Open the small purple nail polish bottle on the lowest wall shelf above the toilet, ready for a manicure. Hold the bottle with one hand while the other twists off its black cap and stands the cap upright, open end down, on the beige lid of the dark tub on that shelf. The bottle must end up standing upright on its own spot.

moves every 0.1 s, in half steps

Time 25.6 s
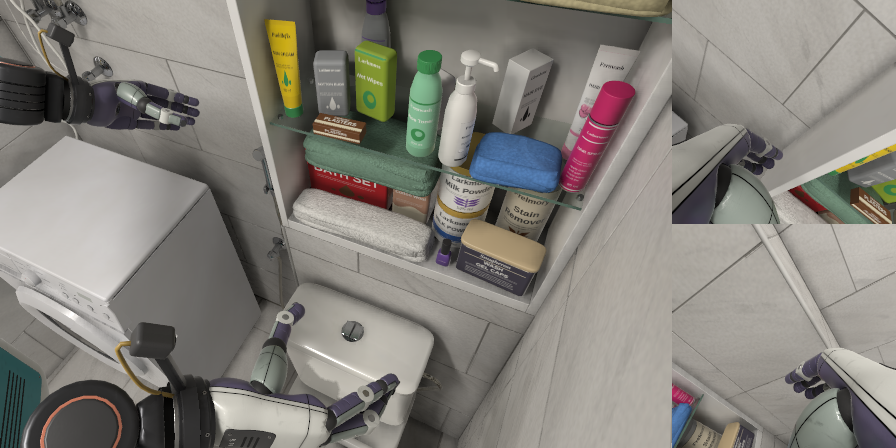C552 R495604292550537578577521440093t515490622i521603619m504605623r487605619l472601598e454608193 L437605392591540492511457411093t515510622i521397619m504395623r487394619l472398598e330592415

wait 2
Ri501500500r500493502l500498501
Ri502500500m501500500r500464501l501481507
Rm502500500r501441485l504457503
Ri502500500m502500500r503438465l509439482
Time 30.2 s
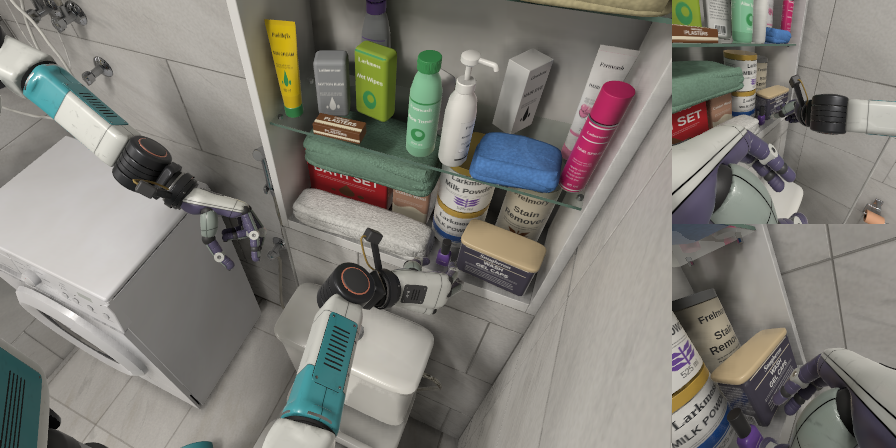C552 R538675359537557573589500454032t515524622i524571623m506571623r491531578l481532570e469637260 L452654355522571433405500468030t515475622i524430623m507430623r491469578l482468570e353588417

hold
hold
R501504506
R504512516
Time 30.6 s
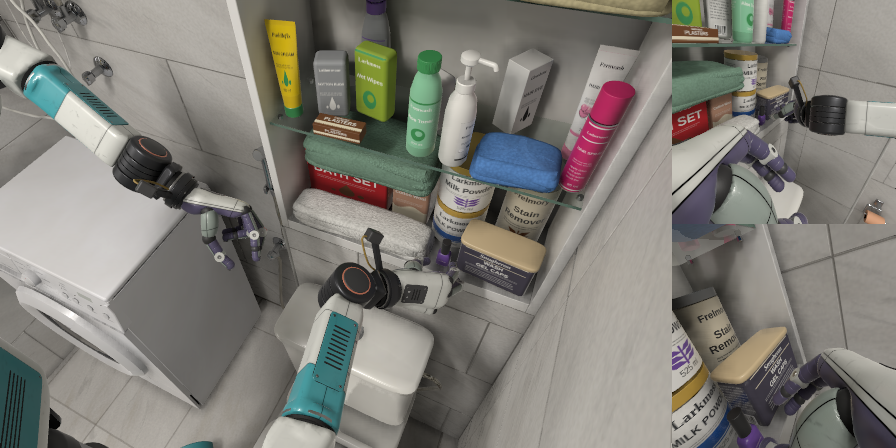C552 R538676360537557573589500454032t515524622i524571623m506571623r491531578l481532570e469637261 L452653355522571433405500468030t515475622i524430623m507430623r491469578l482468570e354588417

R507520523 L498500500
R508520525
R507520521500502498500
R507518519e489500534
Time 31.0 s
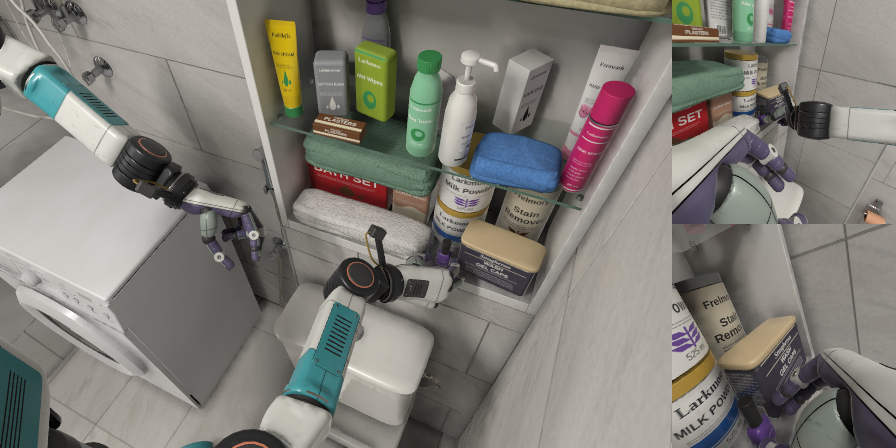C552 R540681365538557573589500454032t515524622i524571623m506571623r491531578l481532570e467640268 L452654355522571433405500468030t515475622i524430623m507430623r491469578l482468570e353588417

R507514517e491496532
R509510517
R508512515
R508510515
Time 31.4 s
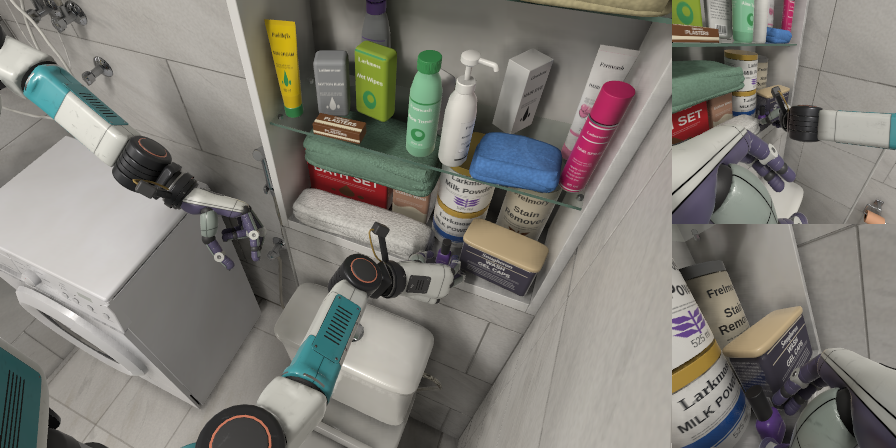C552 R542684369538557573589499454032t515524622i524571623m506571623r491531578l481532570e464640275 L452654355522571433405500468030t515475622i524430623m507430623r491469578l482468570e353588417

R506508513
R505508509
R503506508
Rt499499500
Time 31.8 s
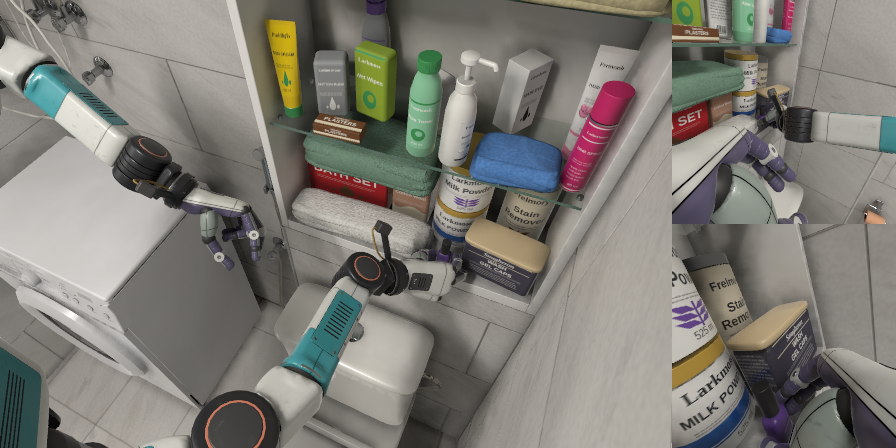C552 R543685371538557573589499454031t515525622i524571623m506571623r491531578l481532570e462641279 L452654355522571433405500468030t515475622i524430623m507430623r491469578l482468570e353588417

hold
Rm500499500
Rt500503500i500497500m500496500
Rt500504500i500495500m500495500
Rm500495500
Rt500504500i500495500m500495500
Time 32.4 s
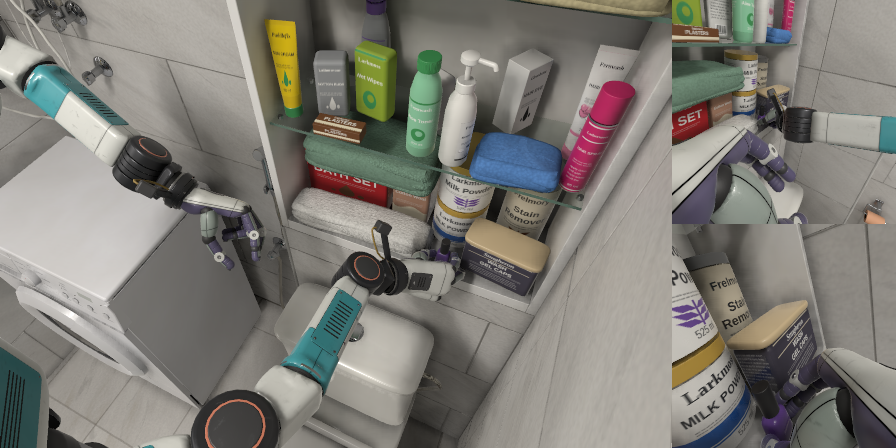C552 R543685371538557573589499454025t515527622i524567623m506567623r491531578l481532570e462641279 L452654355522571433405500468030t515475622i524430623m507430623r491469578l482468570e354588417

Rt500499500i500495500m500499500
Ri500495499
Rt501508498i499497499m500495498r500500499l501500500
Rt502521493i498493498m500489496r500499496l501499497
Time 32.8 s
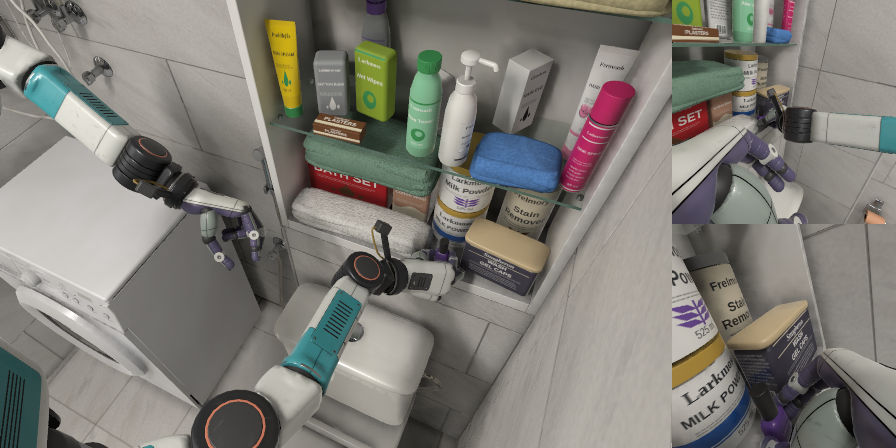C552 R543685371538557573589499454024t515526622i524564623m506566623r491531578l481532570e462641279 L452654355522571433405500468030t515475622i524430623m507430623r491469578l482468570e354588417

Rt503531488i498488497m500485494l502499496
Rt503530487i498486496m499485493r500499496
Ri498485496m499484493r500499496l502500496
Rt503528488r500499496l502500496
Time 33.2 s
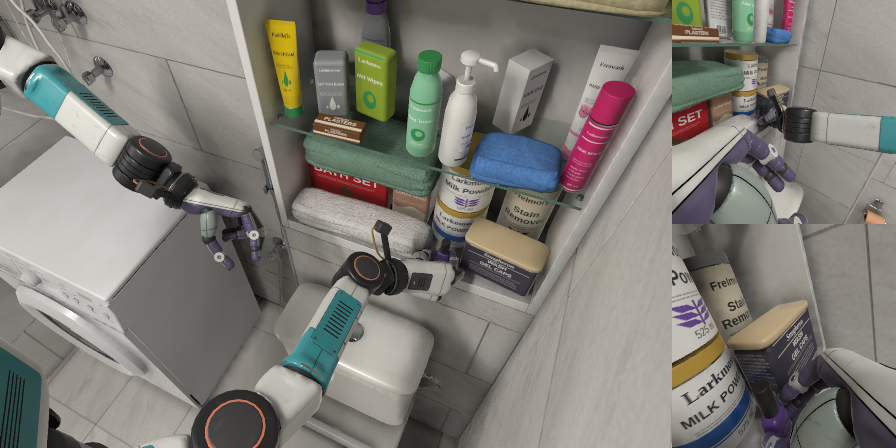C552 R543685371538557573589499454020t515529621i524564623m506565623r492530574l483531566e462641279 L452654355522571433405500468030t515475622i524430623m507430623r491469578l482468570e354588417

Rr500499496
Rr500499496l501499496
hold
R498496498r500499496l500499496
R497492496r500499496l500500497
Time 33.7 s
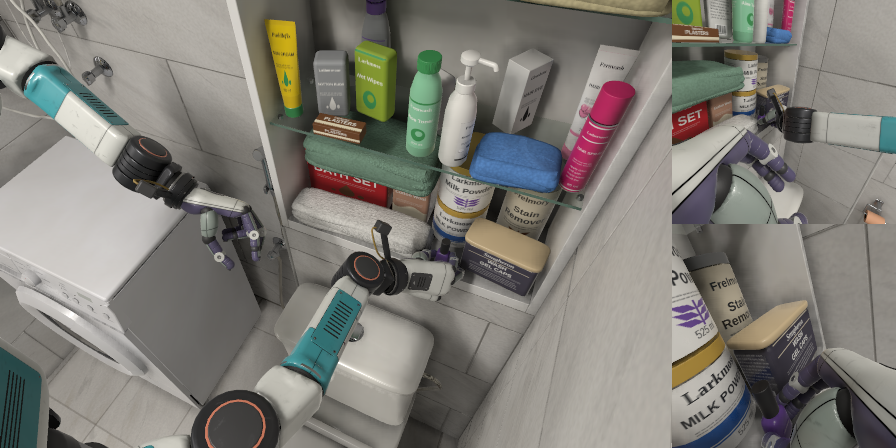C552 R543685371538557572589499454020t515529622i524564623m506565623r492529569l483530560e462641279 L452654355522571433405500468030t515475622i524430623m507430623r491469578l482468570e354588417

R494486489e513480480
R489482477r500500496e523472466
R483482466500498500500
R478484461500494502500
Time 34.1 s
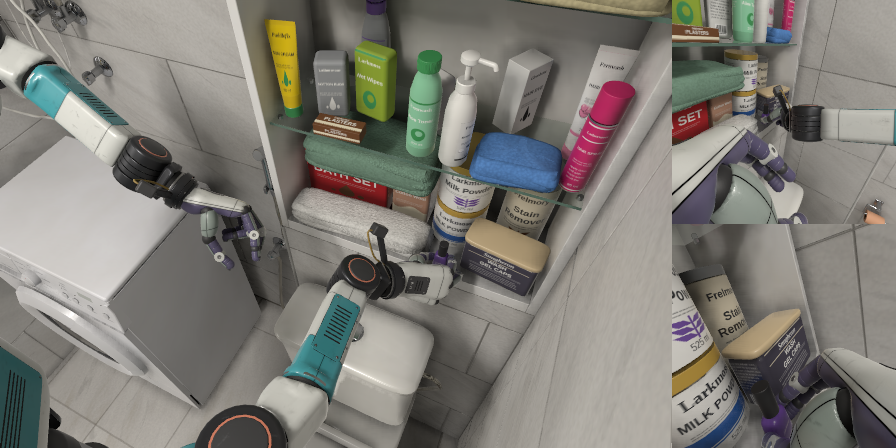C552 R540682366538557573589499454020t515529622i524564623m506565623r492528566l483530557e466637271 L452654355522571433405500468030t515475622i524430623m507430623r491469578l482468570e353588417

R473486455500488502500
R466488450500482500500
R458494448500476500500
R450500449500470500500
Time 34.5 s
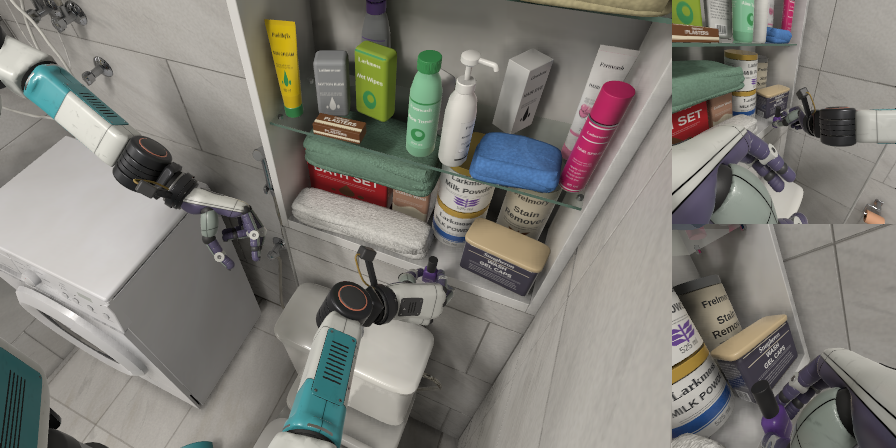C552 R533680356529557577594500465020t515529622i524564623m506565623r492528566l483530557e471634253 L452654355522571433405500468030t515475622i524430623m507430623r491469578l482468570e353588417

R449502457500470500500e504502417
R451504473500476502500e492538430
R457504480500480502500e479580438
R456504476500480500500e477568443
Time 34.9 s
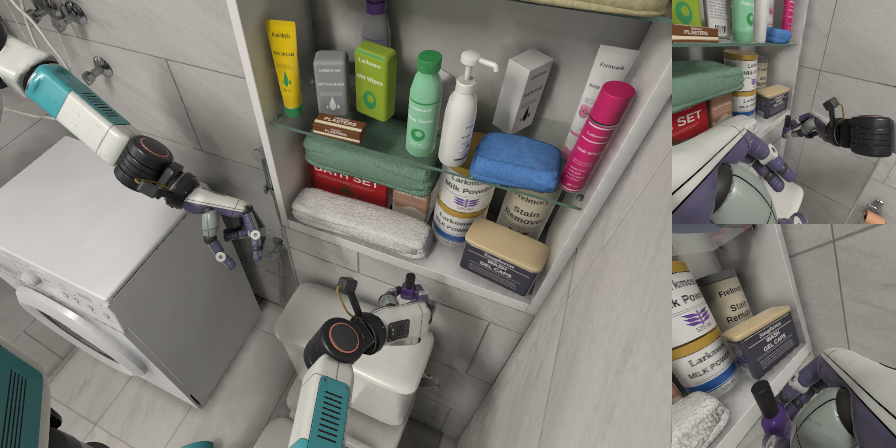C552 R522681349513558580599500483020t515529622i524564623m506565623r492528566l483530557e469642237 L453654355522571433405500468030t515475622i524430623m507430623r491469578l482468570e354588417

R437502473502476498500
R421502473502472498500
R417508472500472500500 L502500500
R417506472500470502500 L502500500
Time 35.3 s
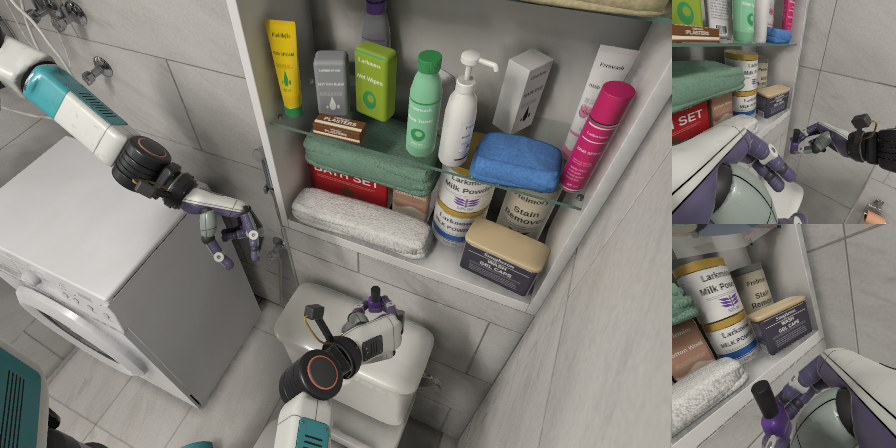C552 R506682344499558582600499502020t515529622i524564623m506565623r492528566l483530557e466645224 L452654355522571433405500468030t515475622i524430623m507430623r491469578l482468570e353588417

R412504468500468502500e481506440
R414502466500468500500e473520441
R425502471500470500500e474518449
R440500479500474502500e480510461
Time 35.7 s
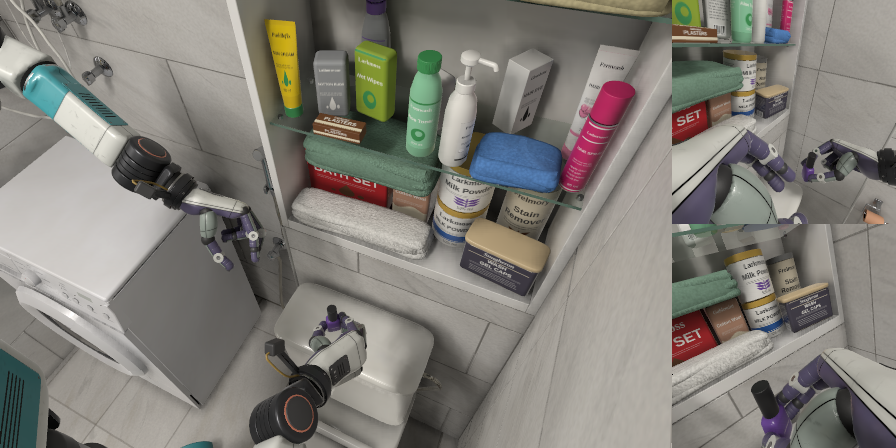C552 R487683336480558579597499525020t515529622i524564623m506565623r492528566l483530557e460648211 L452653355522571433405500468030t515475622i524430623m507430623r491469578l482468570e353588417

R466500487500484502500 L500500502
R489498496
hold
R500500500
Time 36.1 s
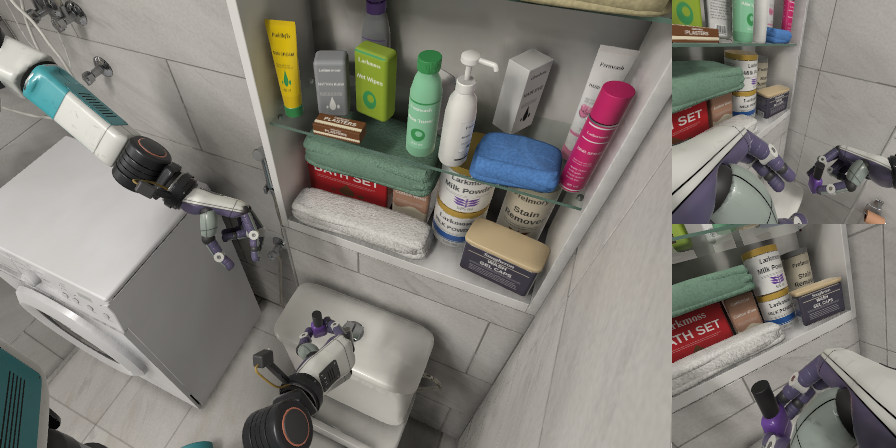C552 R483683334474558578595500531020t515529622i524564623m506565623r492528566l483530557e459649209 L452654355522571433405500468030t515475622i524430623m507430623r491469578l482468570e353588417

hold
L498498500
L499498504498498498500
L498498510498496498500
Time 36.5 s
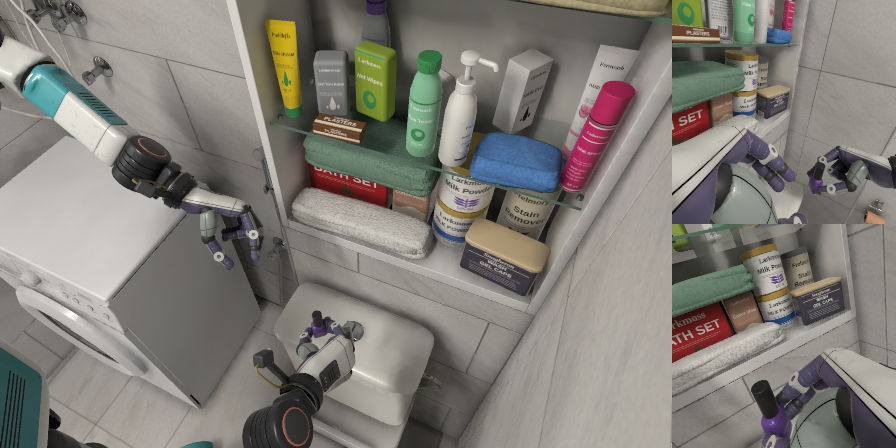C552 R483683334474558578595500531020t515529622i524564623m506565623r492528566l483530557e459649209 L452653355523570433405500468030t515475622i524430623m507430623r491469578l482468570e353588417

L499498518496496499500
L499496522496494499500
L498498527494492499500
L496498529492490499500
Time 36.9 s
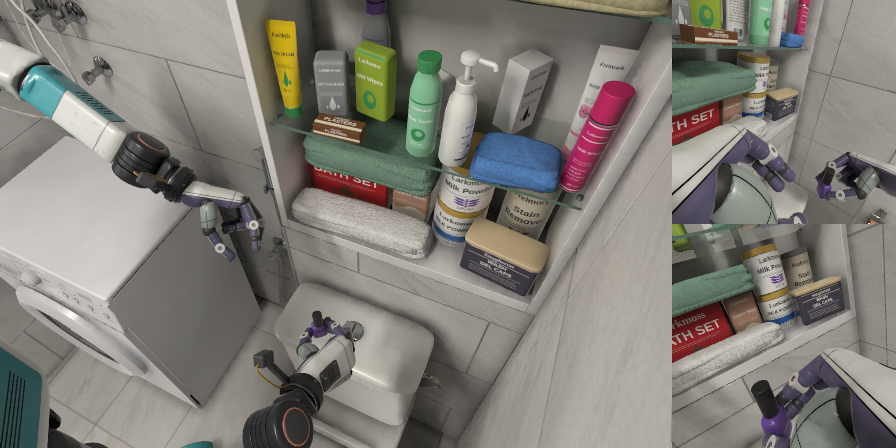C552 R483683334474557578595500531020t515529622i524564623m506565623r492528566l483530557e459649209 L452653360527568431407500463030t515475622i524430623m507430623r491469578l482468570e349590418

L495498533492490497500
L495498535489490496500
L495500535487490496500
L495502535485488496500e468534505
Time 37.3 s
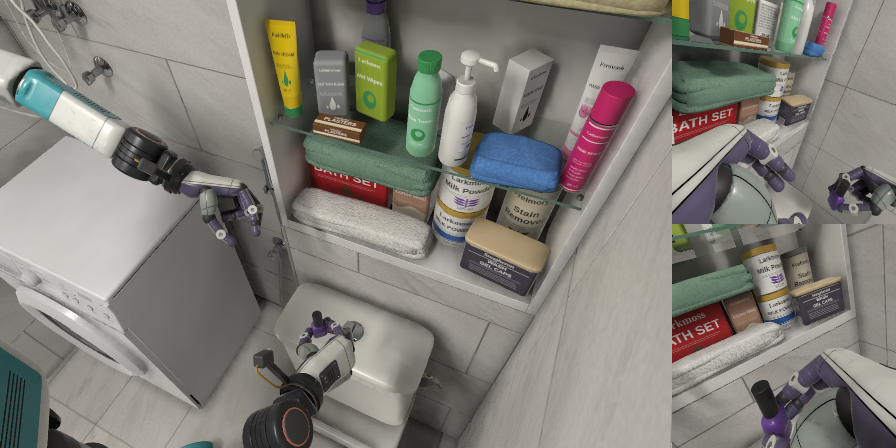C552 R483683334474558578595500531020t515529622i524564623m506565623r492528566l483530557e459649209 L451653368534561428410499456030t515475622i524430623m507430623r491469578l482468570e342594418

L497502533483488494500e467544507
L498504529483490494500e473546506
L500508524481492493500e477548505
L503510520479492493500e482552505
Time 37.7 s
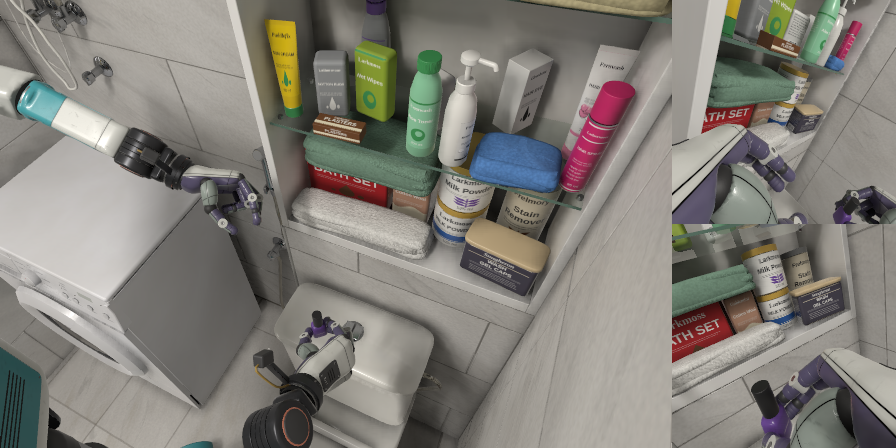C552 R483683334474558578595500531020t515529622i524564623m506565623r492528566l483530557e459648209 L451653374542549424414496450030t515475622i524430623m507430623r491469578l482468570e336604420

L504512514479492493500
Rt502528488r500501498l501501500 L507514505478494491500
L512514498476498491500
L517516489477500493500
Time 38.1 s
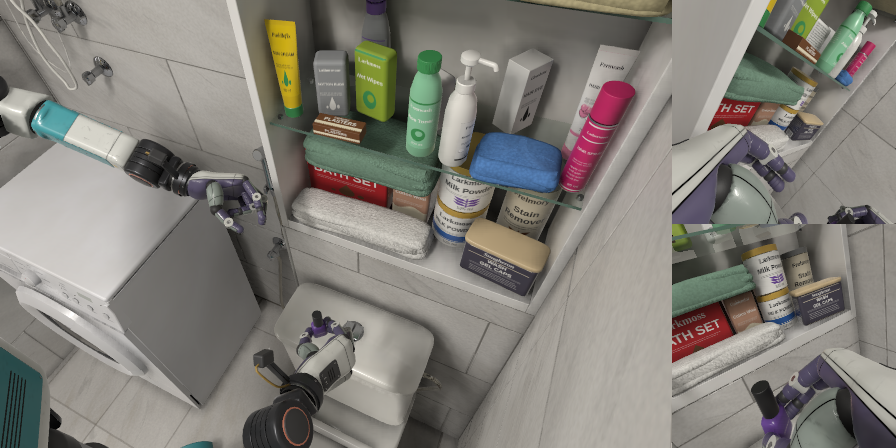C552 R483683334474558578595500531020t515529622i524564623m506565623r492529565l483531557e459649209 L453656376548533418415492447030t515475622i524430623m507430623r491469578l482468570e334616421

R500500500 L520518483479500493500
Re502500500 L523516476481502493500e525554504
L526514470481504493500
Re502500500 L529514463483506492500e545536505
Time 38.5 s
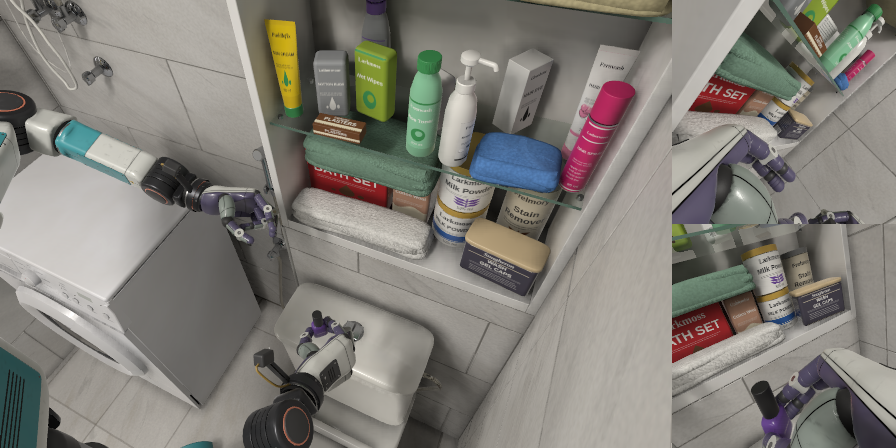C552 R483683335474558578595500531020t515529622i524564623m506565623r492529565l484531556e459648209 L458659370548517414414489450030t515475622i524430623m507430623r491469578l482468570e339629422

L530516459487508494500e556518508
L533514453489508494500e564514507
L534518444489510496500e571518504
L533514451494510499500e563508503
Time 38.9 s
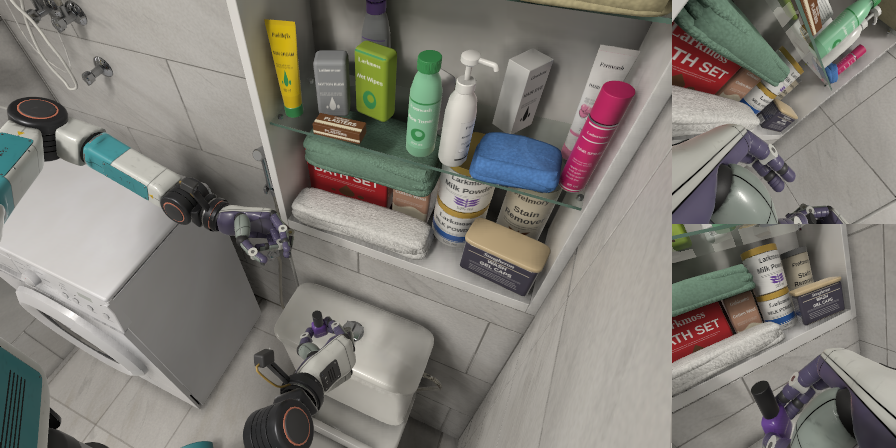C552 R483683335474558578595500531020t515529622i524564623m506565623r492529565l484531556e459649209 L465662360542507410410488457030t515475622i524430623m507430623r491469578l482468570e352633423

L526514456498510498500e559498501
L522512460502510498500e557492500
L521512463504508499500e552488498
L520512469506506501500e550482497
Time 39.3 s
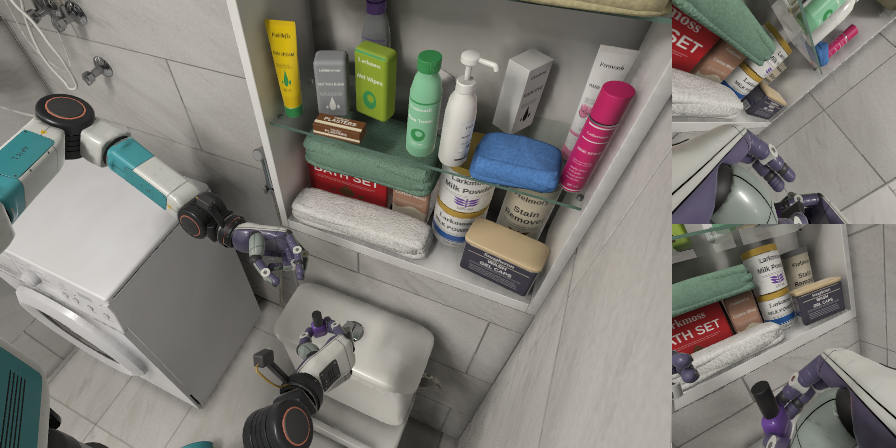C552 R483683335474558578595500531020t515529622i524564623m506565623r492529565l484531556e459649209 L470665351536507407407489464030t515475622i524430623m507430623r491469578l482468570e364632423

L519512475508506501500e548474497
L515512482510506499500e546472495
L514510488510506499500e542470494
L513508492510504501500e534468495
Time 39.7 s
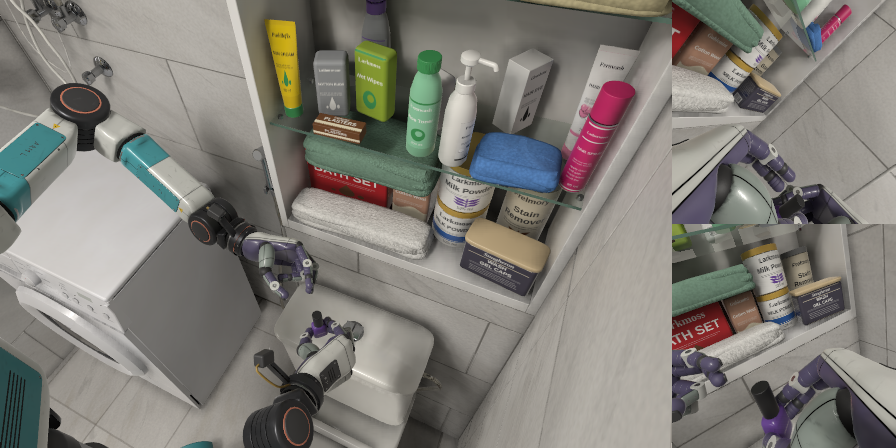C552 R483683335474558578595500531020t515529622i524564623m506565623r492529565l484531556e459649209 L474668347531513406406492467030t515475622i524430623m507430623r491469578l482468570e374626422

L512508496512502500500e531470493
L510508501512502498500e525470494
L509504505512502498500e519470495
L507504505510500501500e516474496
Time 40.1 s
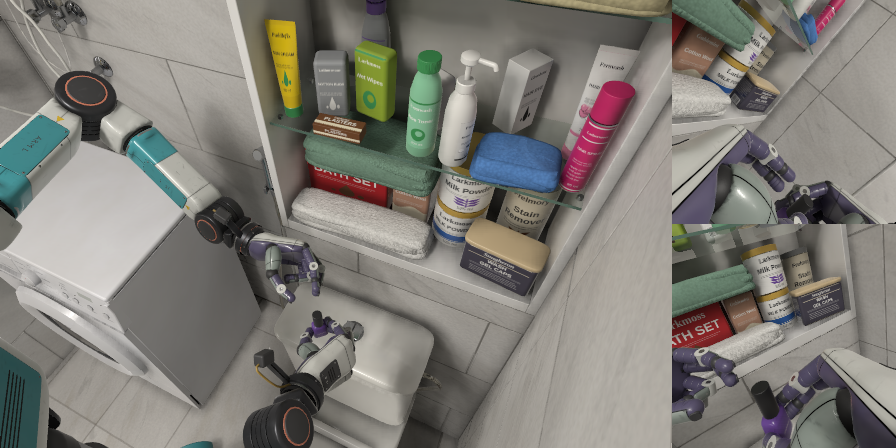C552 R483683335474558578595500531020t515529622i524564623m506565623r492529565l484531556e459649209 L476670347530521407405495469030t515475622i524430623m507430623r491469578l482468570e380619420

L507504505508500501500e514480496
L505502505506500499500e512484498
L503500506504500499500e506486497
L503498504504500499500e506490497
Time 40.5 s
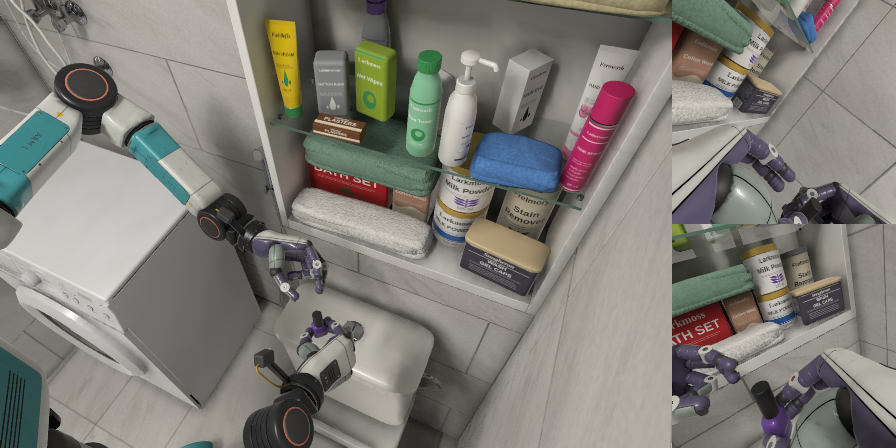C552 R483683335474558578595500531020t515529622i524564623m506565623r492529565l484531556e459649209 L478671348530525408405497468030t515475622i524430623m507430623r491469578l482468570e383615419

L500500500
hold
hold
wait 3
L498498498
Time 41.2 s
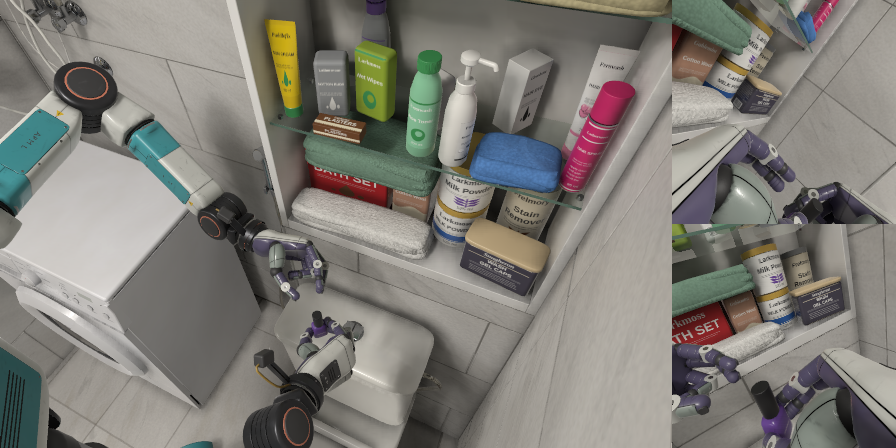C552 R483683334474558578595500531020t515529622i524564623m506565623r492529565l484531556e459649209 L478671348530526408405497468030t515475622i524430623m507430623r491469578l482468570e383615419

hold
hold
L504502487e508510499
L510506474e512524496
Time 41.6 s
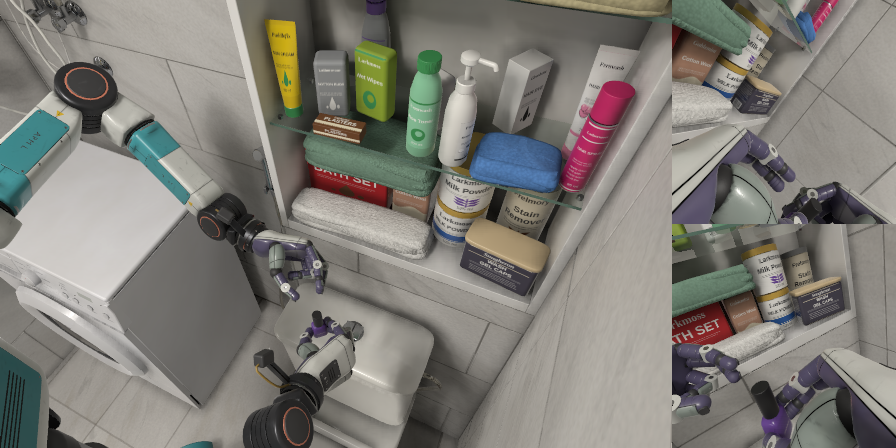C552 R483683335474558578595500531020t515529622i524564623m506565623r492529565l484531556e459649209 L478671347530526408405498468030t515475622i524430623m507430623r491469578l482468570e383615419

L511508468e516526496
L510508470500500498500e519524493
L508508471e519518493
L508506475e517514493
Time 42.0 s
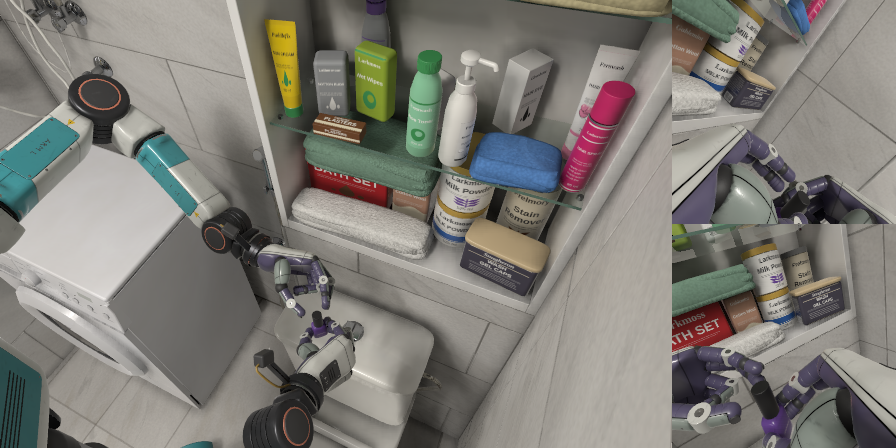C552 R483683335474558578595500531020t515529622i524564623m506565623r492529565l484531556e459649209 L480673340530526408405498468030t515475622i524430623m507430623r491469578l482468570e387621418

L507504479e515510494
L504504483e510508497
Le506506497
hold
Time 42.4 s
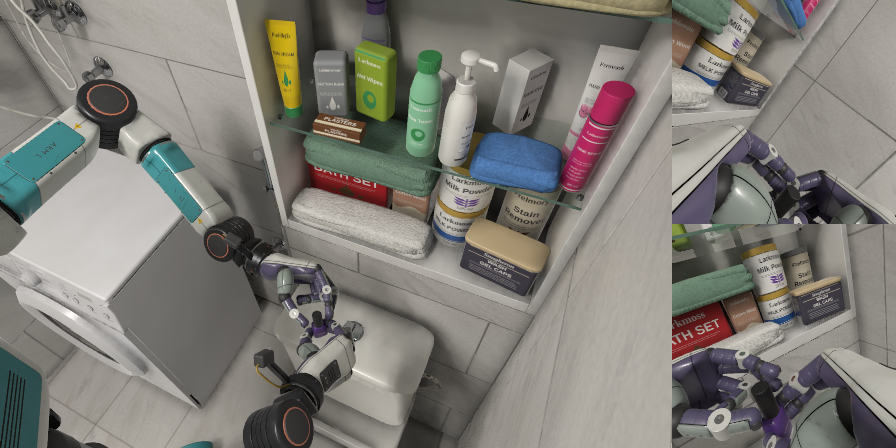C552 R483683335474558578595500531020t515529622i524564623m506565623r492529565l484531556e459649209 L482674337530526408405498468030t515475622i524430623m507430623r491469578l482468570e390623417

hold
L500500500t500497500m500502500
Lt500494500i500503500m500506500
hold
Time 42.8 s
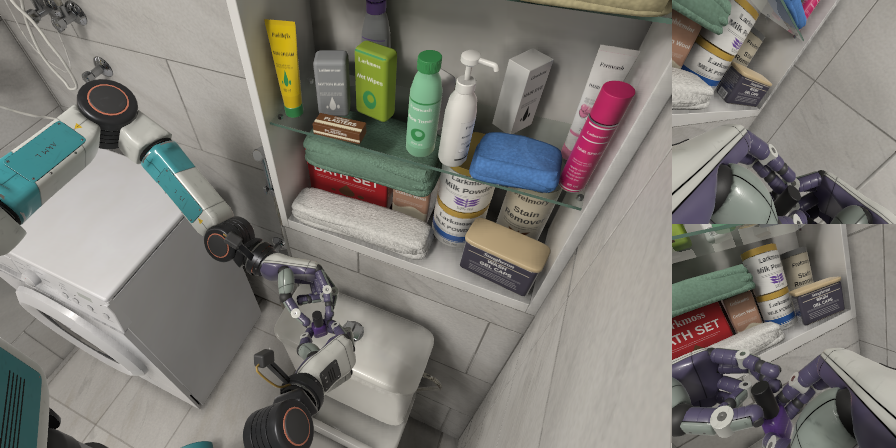C552 R483683334474558578595500531020t515529622i524564623m506565623r492529565l484531556e459649209 L482674337530526408405498468024t515471622i524431623m507434623r491469578l482468570e390623417

Lt500495500i500504500m500506500
Lt500495500i500504500m500506500
Lm500506500
Lt500495500i500504500m500501500
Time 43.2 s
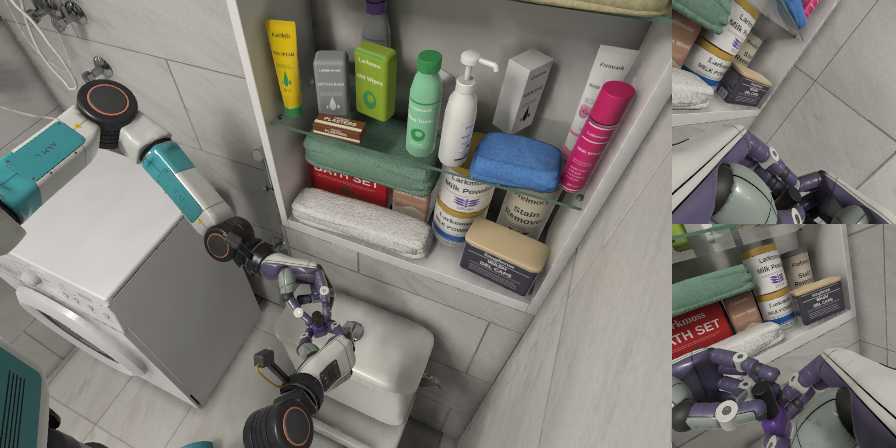C552 R483683335474558578595500531020t515529622i524564623m506565623r492529565l484531556e459649209 L482674337530526408405498468016t515468623i524436623m507438624r491469578l482468570e390623417

Lt500501500i500504500
Li500504500
Lt500501499i500504499
Li500505499
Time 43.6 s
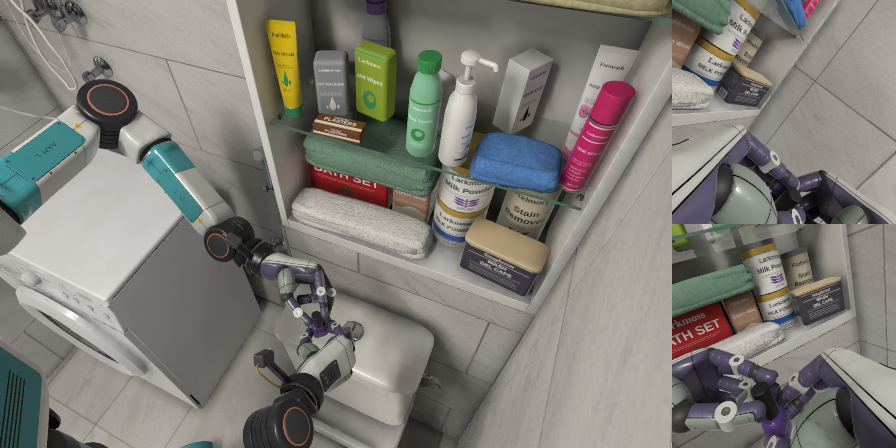C552 R483683334474558578595500531020t514529622i524564623m506565623r492529565l484531556e459649209 L482674337530526408405498468015t515469622i524440622m507438624r491469578l482468570e390623417

Lt501492497i499503499m499505498
Rt504528488i499487497m499483493r500500498 Lt502480492i498508498m499511495r500501496l501500498
Lt504469486i497513496m499516493l502501496
Lt504468485i498516495m499517492r500501496
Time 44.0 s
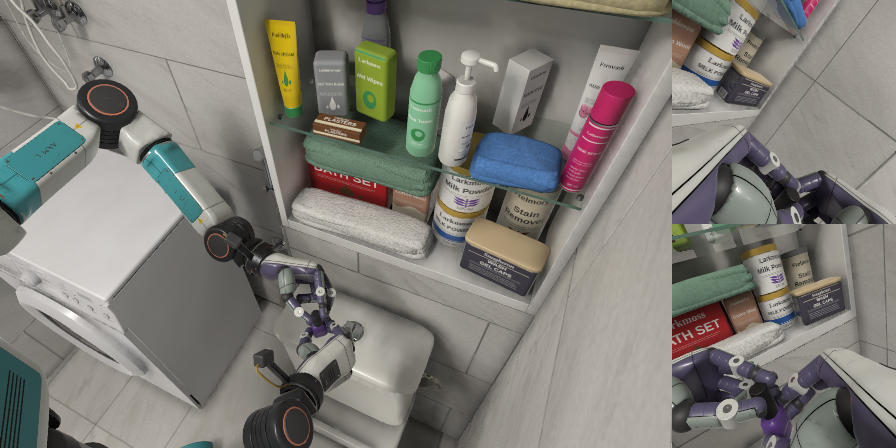C552 R483683335474558578595500531020t515529622i525564623m506564623r492529564l484531556e459649209 L482674337530526408405498468010t515465621i523441622m507440623r491470576l482469567e390623417

Lr500501496l502500496
L498498498500498500500i498515495r500501496l502500496
L495498497500486500500r500501496
L493498497500472500500t504473487i497512496m499514493r500501496l501501496
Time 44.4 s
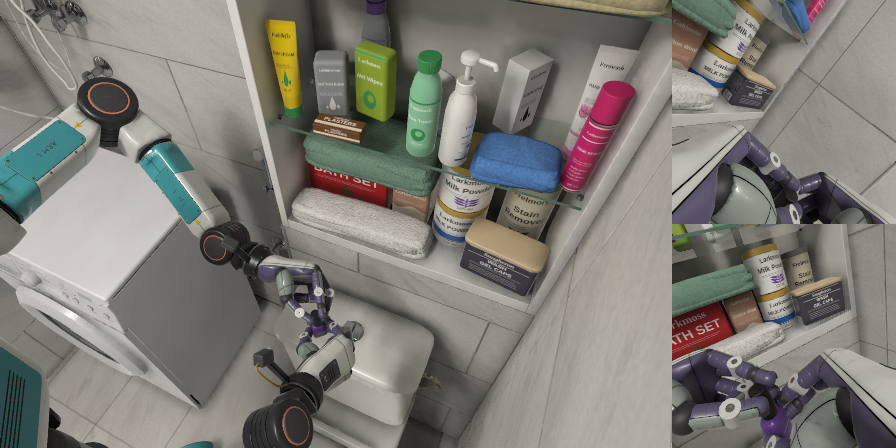C552 R483683335474558578595500531020t515529622i525563623m506565623r492529564l484531556e459649209 L482673336537525411408498461008t514464621i524443622m506440623r492471572l484469563e391621416

R500498498 L493498497502464500500t505472486i497513495m499515492r500501496l500501496
L495500497502462502500t505471485i497514495m499516492r500501496
L496502499500462502500r500501496l500500497
L496500499500464500500t505472486m500517491r500500496
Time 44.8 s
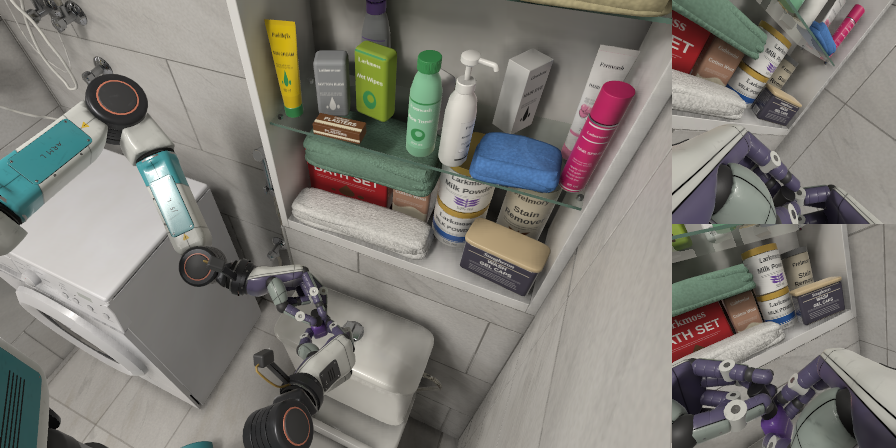C552 R483683334474558577595500531020t514529622i525564623m506565623r492529564l484531556e459649209 L482674336560526425422498437007t513463620i525443622m504439623r492472568l483470558e397618413

Rt505528487i497487496 L493500497500464500500
L495500495500464502500t506474487m501519490r500500497l500499499
L495500495500464502500
L497500494500462500500t506475488i495515495m498520490r500500497
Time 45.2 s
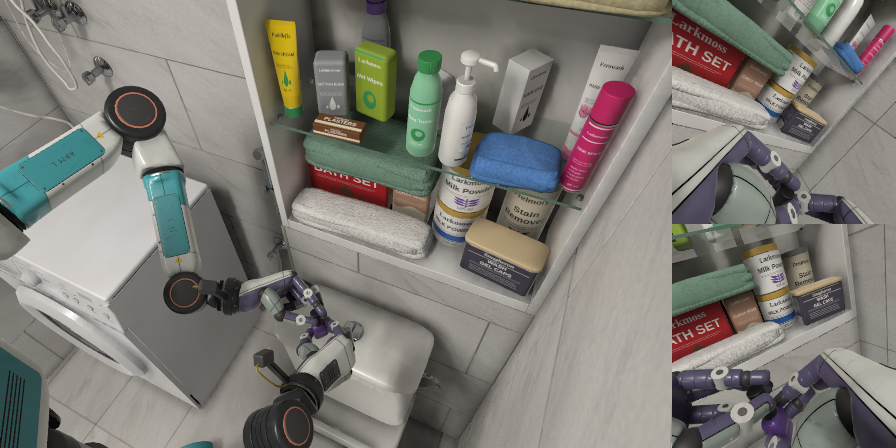C552 R483683335474558577595500532020t513530621i524564623m506566624r492529564l484531556e459649209 L481674336578527443442498419006t513462620i525442622m511439623r492472565l483469557e406621408

Rt507528488 L497500494500462500500
L497500494500464500500
L495500493500464500500t504479489i499511496m497513494r500499498
Rt509530487i499490497 L495500493500462500500m497513494
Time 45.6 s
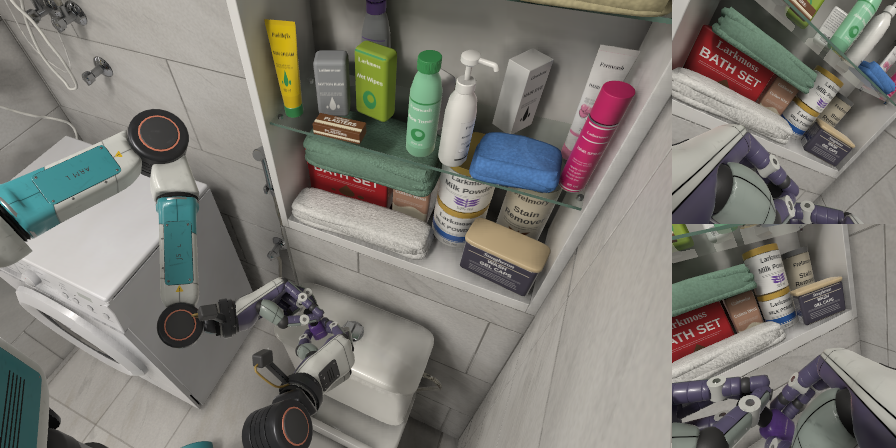C552 R482683335474558577595500532020t512528622i524561622m506564623r492529564l484531556e459649209 L481674336590528467466498406000t515453618i522448620m509445621r492471564l483469556e416627399

L497500492500464500500
L497500492500466500500t505478488i497512495m496516493e543520447
Rt511530487i498492498m499483492 L497500494498472500500m497517492e534510457
L497500490498482500500i497513495e527500466
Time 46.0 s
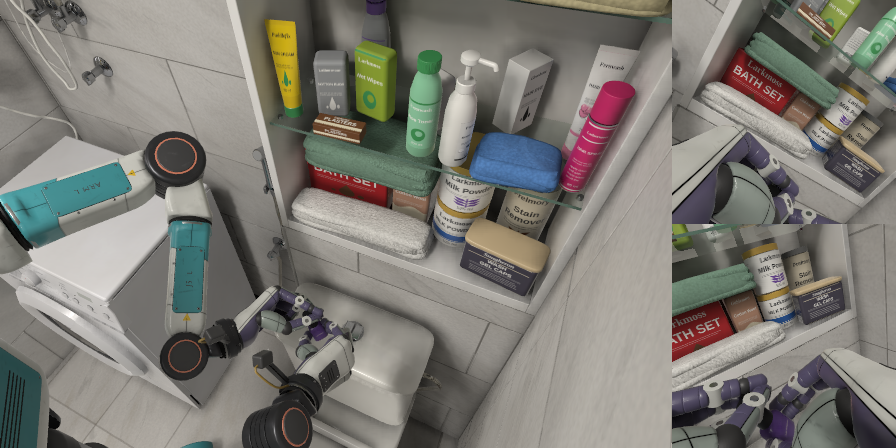C552 R482683334474558577595500532020t511527622i524560622m506564623r492529564l484531556e459649209 L481674336595528488488498401000t513452618i521447621m505446623r492471564l483469556e424632389

L498506484496492503500e544440445
Rt513532487 L497502494498490500500e557386419
L498496502502486500500e539418434
Rt515532486i499494498m499484493 L498498500500486500500m500517491
